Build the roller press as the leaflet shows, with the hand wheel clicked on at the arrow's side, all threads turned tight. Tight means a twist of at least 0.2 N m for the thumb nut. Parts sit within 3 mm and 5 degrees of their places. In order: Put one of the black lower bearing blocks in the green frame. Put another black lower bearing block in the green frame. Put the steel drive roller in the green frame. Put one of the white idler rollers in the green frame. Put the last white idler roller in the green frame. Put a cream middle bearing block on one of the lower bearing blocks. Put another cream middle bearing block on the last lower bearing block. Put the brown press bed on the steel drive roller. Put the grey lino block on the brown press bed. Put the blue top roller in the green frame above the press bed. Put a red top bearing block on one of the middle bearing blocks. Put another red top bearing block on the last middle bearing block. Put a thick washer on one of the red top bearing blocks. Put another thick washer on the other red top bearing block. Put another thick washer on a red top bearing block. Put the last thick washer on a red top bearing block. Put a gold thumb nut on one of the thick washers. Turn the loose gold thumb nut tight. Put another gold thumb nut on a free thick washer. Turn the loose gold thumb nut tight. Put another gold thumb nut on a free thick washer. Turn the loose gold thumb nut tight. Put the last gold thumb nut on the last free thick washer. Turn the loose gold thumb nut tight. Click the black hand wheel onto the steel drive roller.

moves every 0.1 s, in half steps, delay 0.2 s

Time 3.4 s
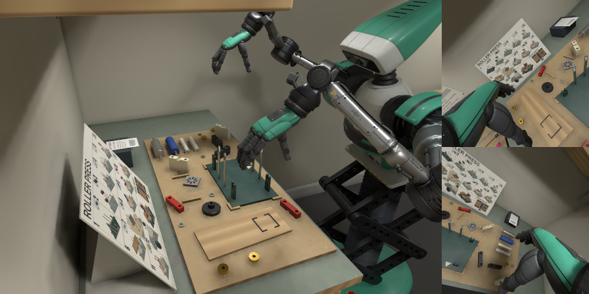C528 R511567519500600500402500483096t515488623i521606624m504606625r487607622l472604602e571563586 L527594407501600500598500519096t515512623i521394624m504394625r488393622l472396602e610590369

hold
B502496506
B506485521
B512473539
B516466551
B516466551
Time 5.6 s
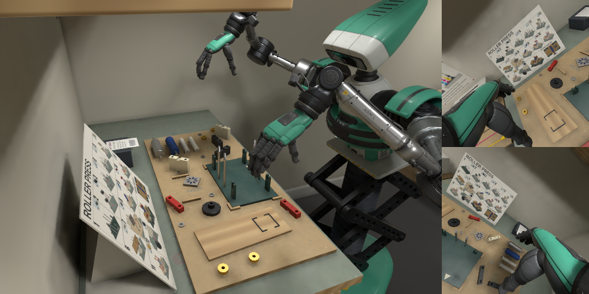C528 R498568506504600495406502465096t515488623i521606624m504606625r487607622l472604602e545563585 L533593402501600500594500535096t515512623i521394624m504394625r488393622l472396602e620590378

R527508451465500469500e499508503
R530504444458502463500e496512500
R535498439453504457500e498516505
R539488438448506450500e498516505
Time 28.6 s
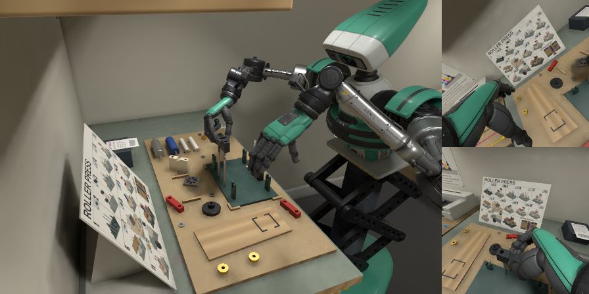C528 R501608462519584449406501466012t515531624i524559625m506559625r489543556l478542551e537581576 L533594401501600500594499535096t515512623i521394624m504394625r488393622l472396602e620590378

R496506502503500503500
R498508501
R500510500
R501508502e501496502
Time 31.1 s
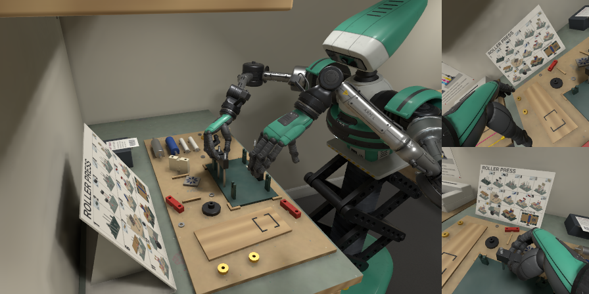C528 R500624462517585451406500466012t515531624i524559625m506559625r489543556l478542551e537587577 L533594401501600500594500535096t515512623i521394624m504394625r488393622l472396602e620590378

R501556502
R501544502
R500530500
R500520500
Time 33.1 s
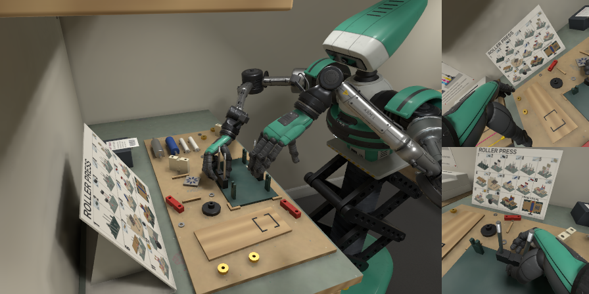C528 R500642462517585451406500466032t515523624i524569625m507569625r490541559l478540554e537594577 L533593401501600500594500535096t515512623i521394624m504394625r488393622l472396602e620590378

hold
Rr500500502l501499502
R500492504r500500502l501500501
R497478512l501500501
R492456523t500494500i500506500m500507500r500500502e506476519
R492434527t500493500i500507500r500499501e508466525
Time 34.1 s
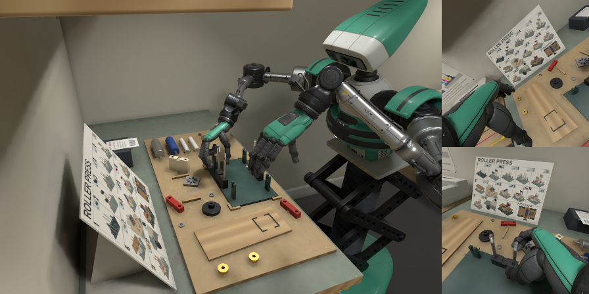C528 R497630468517586452406500466044t515518624i524577625m507576625r490540566l479539559e539588581 L533593401501600500594500535096t515512623i521394624m504394625r488393622l472396602e620590378

R408510574523500508500
R407516577525500509500e498490494
R407516577525500509500e495490489
R407514577524500510500e494494485
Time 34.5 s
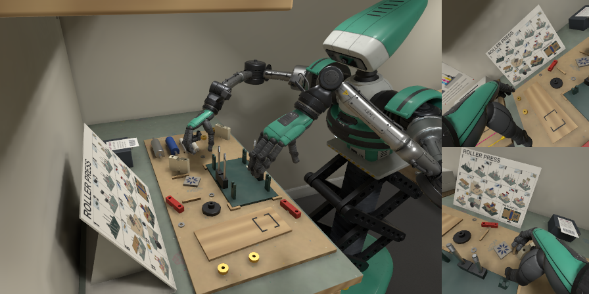C528 R481627482513592464406500466046t515517624i524577625m507577625r490540566l479539559e539586583 L533594401501600500594499535096t515512623i521394624m504394625r488393622l472396602e620590378

R407516577524500510500e491500480
R407516577524500510500e488500472
R407516577524500510500e485502465
R406516575524500510500e483502455
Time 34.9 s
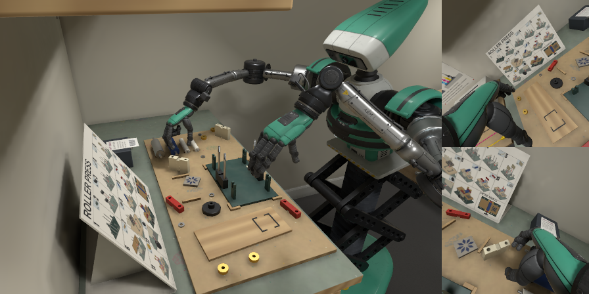C528 R464630496508597478406500466046t515517624i524577625m507577625r490540566l479539559e538584579 L533593401500600500594500535096t515512623i521394624m504394625r488393622l472396602e620590378

R417516566522500510500
R437510551517502508500
R463506531511502506500
R484502513
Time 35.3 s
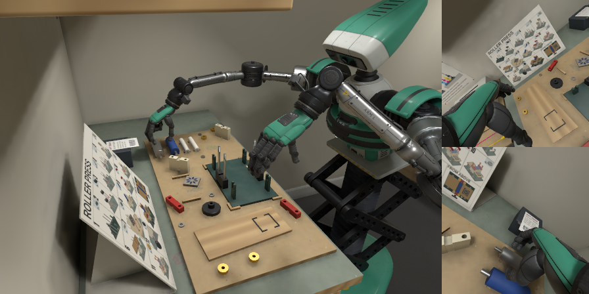C528 R442634514503600496406501465046t515517624i524577625m507577625r490540566l479539559e535585571 L533594401501600500594500535096t515512623i521394624m504394625r488393622l472396602e620590378

hold
hold
hold
hold
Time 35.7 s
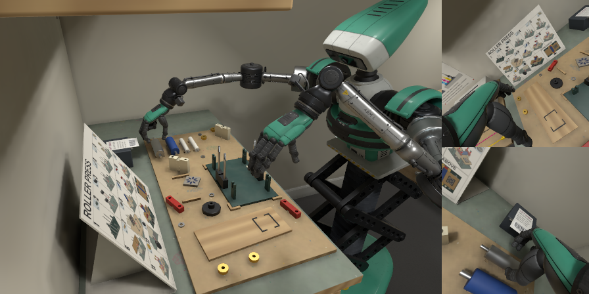C528 R437635519500600501406501466046t515517624i524577625m507577625r490540566l479539559e534586567 L533593401501600500594500535096t515512623i521394624m504394625r488393622l472396602e620590378

R502512499
R502526499
R502534499
R502530499500498500500
R502528499
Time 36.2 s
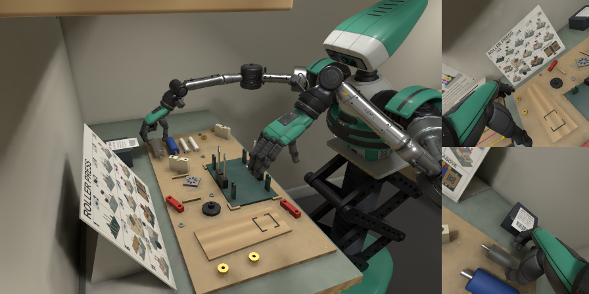C528 R438638518500600501406500466046t515517624i524577625m507577625r490540566l479539559e534587567 L533593401501600500594500535096t515512623i521394624m504394625r488393622l472396602e620590378

R500526500500500500500t500503500i500498500m499498500
R500518500t500509500i500492500m499492500
R502510499t500512500i500489500m500488500
Rt500511500i500489500m500488500
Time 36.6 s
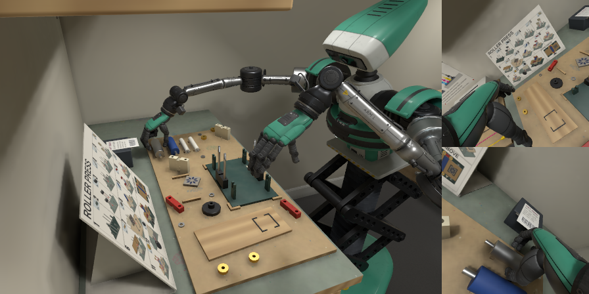C528 R438643518500600501406501465045t515517624i524577625m507577625r490540566l479539559e534589567 L533594401501600500594499535096t515512623i521394624m504394625r488393622l472396602e620590378

R500500500t501500500i500495500m500496500
Rt502514496i499495498m500494497r500501499l500500499
Rt503530490i498489496m499488494r500500497l500500497
Rt504541483i498484494m499483492l501500497
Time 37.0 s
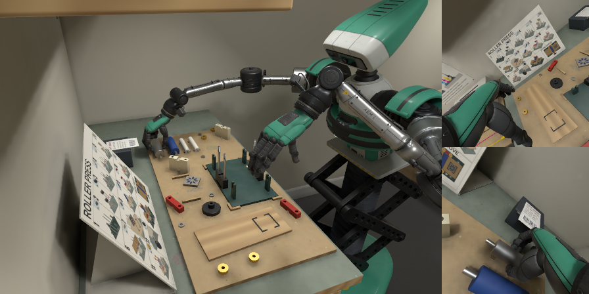C528 R438645518500600501406500465032t515522625i524569626m506569626r490540566l479539559e534590567 L533593401501600500594500535096t515512623i521394624m504394625r488393622l472396602e620590378

Rt504539484i498483495r500500497
Rt505540484i498481494m499480492r500500497l501501498
Rl501500498
Rr500500497l500500498
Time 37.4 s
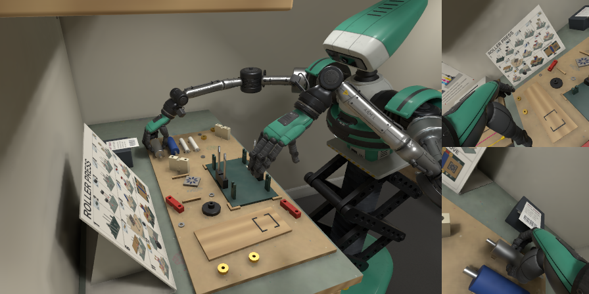C528 R438645518500600501406501465030t515524624i523569625m506569625r490540563l479539557e534590567 L533593402501600500594500535096t515512623i521394624m504394625r488393622l472396602e620590378

Rr500501497l500500498
R500498500
R500486500t505540483r500501497l500501498
R503472497500504500500
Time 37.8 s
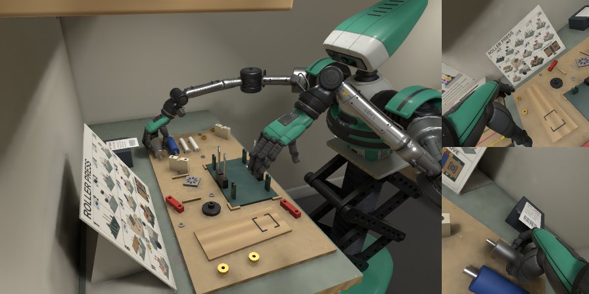C528 R438645518500600501406500465030t515524624i523568625m505568625r490540559l479540554e534590567 L533593401501600500594500535096t515512623i521394624m504394625r488393622l472396602e620590378

R523454484500514500500
R548440469500526500500m500480491r500501499l500501499e510458528
R565442459501534502500
R569446458501538502500
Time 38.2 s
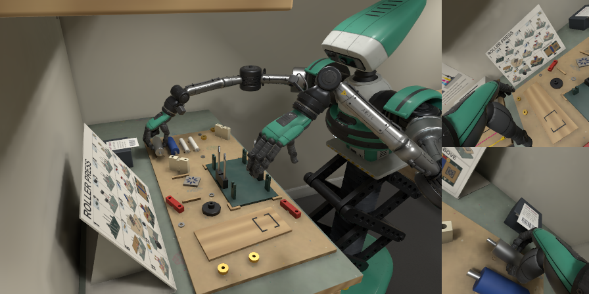C528 R440641516501600501404501471030t515524624i523569625m505569626r490541557l478541552e534588569 L532594402501600500594499535096t515512623i521394624m504394625r488393622l472396602e620590378

R568454456500538500500t504539484i498480494r500501499
R566456457500538500500
R567458454500538500500
R569456453500540500500e494474470
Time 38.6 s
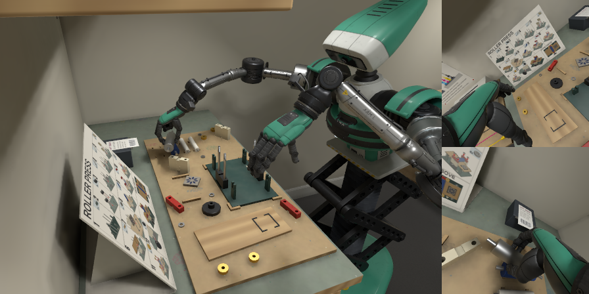C528 R452632509500600501400500494030t515524624i523569625m505569626r490542556l478541551e536581573 L533594401501600500594499535096t515512623i521394624m504394625r488393622l472396602e620590378

R572454454499540498500e493472464
R570456455501538497500e495470458
R570456455502538499500e494474450
R570456455502538499500e495478448
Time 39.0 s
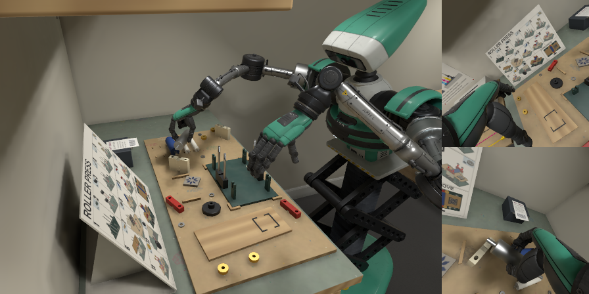C528 R468624499500600500403500526029t515524624i523569625m505569626r490542556l478541551e535576568 L532594401501600500594499535096t515512623i521394624m504394625r488393622l472396602e620590378

R570460455501540497500e497476442
R569456453500540500500e500472439
R569456453500538500500e504464433
R572458454501538497500e511456434
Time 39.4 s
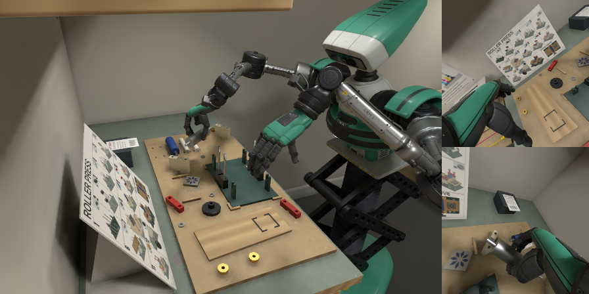C528 R482617490500600500414500551029t515524624i523569625m505569626r490542556l478541551e534572558 L532594401501600500594499535096t515512623i521394624m504394625r488393622l472396602e620590378

R571458457501538497500e519446431 Le498500501
R570458455502538499500e527442430
R570458455502540499500e531446426
R570460455499540498500e535452433
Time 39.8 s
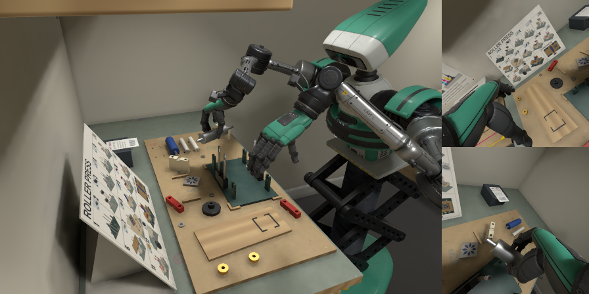C528 R496610480499600500431500572029t515524624i523569625m505569626r490542556l478541551e536563545 L532594401501600500594499535096t515512623i521394624m504394625r488393622l472396602e620590378

R571470457499538498500e535462433
R567486458500538500500e538466436
R556532468502532499500e534478442
R540576476500522500500e519498453
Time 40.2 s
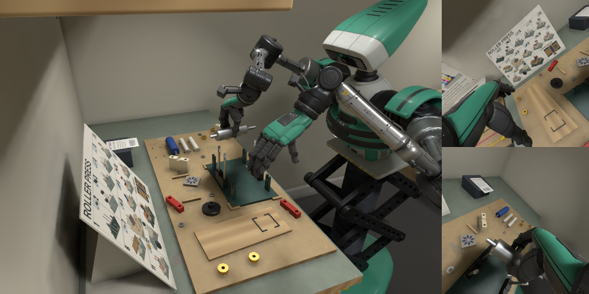C528 R508605472500600500450500587029t515524624i523569625m505569626r490542556l478541551e543554532 L532594401501600500594499535096t515512623i521394624m504394625r488393622l472396602e620590378

R519608490499512498500e496528471
R507610497t503539483r499501500e485542485
R501580502e485536491
R501538502e491520495
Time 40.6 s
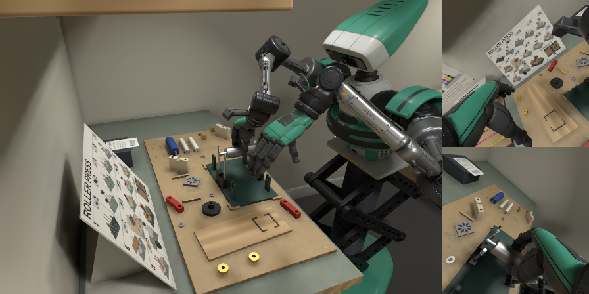C528 R517622467499600500466499594029t515524624i523569625m505569626r490542556l478541551e547554522 L533594401501600500594499535096t515512623i521394624m504394625r488393622l472396602e620590378

R503508501e497506499
Re500500500
hold
R501492502
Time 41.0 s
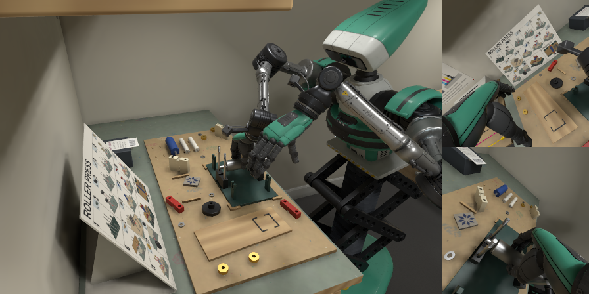C528 R517631467500600500466500594029t514524624i523569625m505569626r489543556l478541551e545559521 L533594401501600500594499535096t515512623i521394624m504394625r488393622l472396602e620590378

hold
R501494502501498502500
R498498501
R498502501
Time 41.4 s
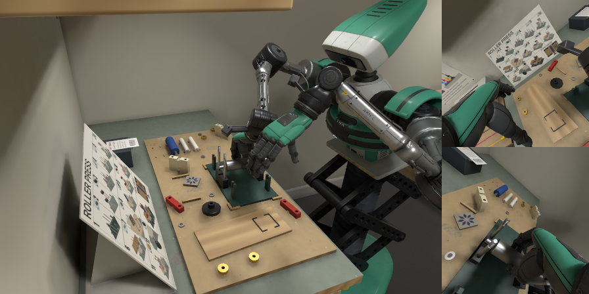C528 R517631467500600500466500594029t514525624i523569625m505569626r489543556l478541551e545559521 L532594401501600500594499535096t515512623i521394624m504394625r488393622l472396602e620590378

R498504501
R501504502
R503504501
R503504501
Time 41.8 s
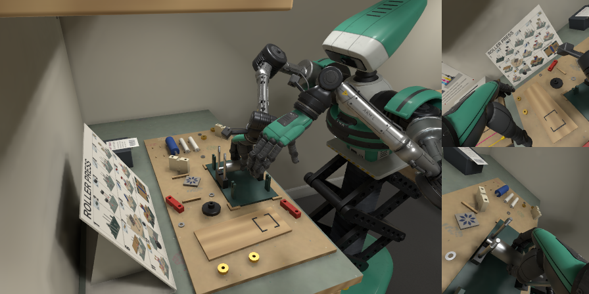C528 R516633467499600501465499594029t514525624i523569625m505569626r489543556l478541551e545560520 L532594401501600500594499535096t515512623i521394624m504394625r488393622l472396602e620590378

R503504501
R503504501
R503504501
R502504499
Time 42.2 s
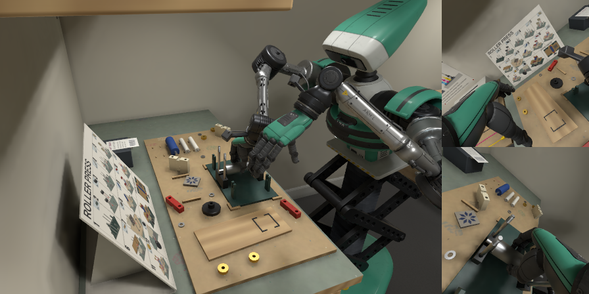C528 R516635467499600501465499594029t514525624i523569625m505569626r489543556l478541551e544561520 L532594401501600500594499535096t515512623i521394624m504394625r488393622l472396602e620590378

R500502500
R501504502t504538484m500479490
R503504501
R503500501
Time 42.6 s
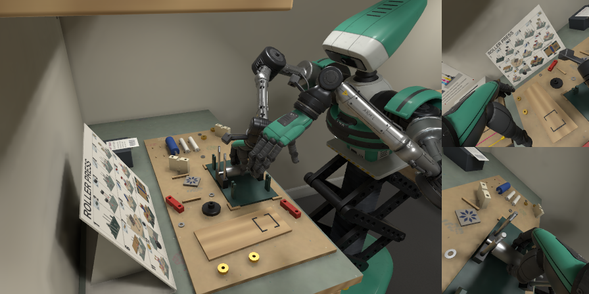C528 R516637467499600501465499594029t514524624i523569625m505569626r489543556l478541551e544562520 L532594401501600500594499535096t515512623i521394624m504394625r488393622l472396602e620590378

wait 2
R501502502t501521494i499490497m500489496
Rt501500500i500499500m500499500
Rt500499500i500501500m500501500
Rt500499500i500502500m500502500
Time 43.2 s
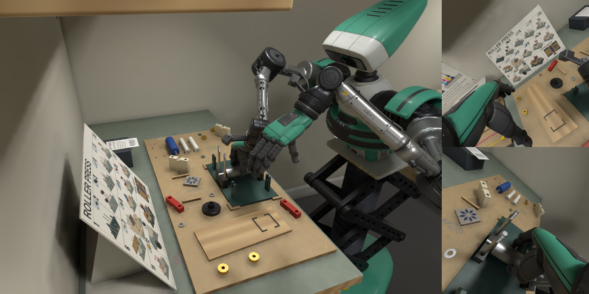C528 R516638467499600501465499594030t514524624i524569625m506569626r489543556l478541551e544563520 L533594401501600500594499535096t515512623i521394624m504394625r488393622l472396602e620590378

R502500499t500499500i500502500m500502500
Rt500498500i500503500m500503500
Rt500493500i500507500m500507500r500498503l500499501
Rt500495500m500506500r500499503l501498505
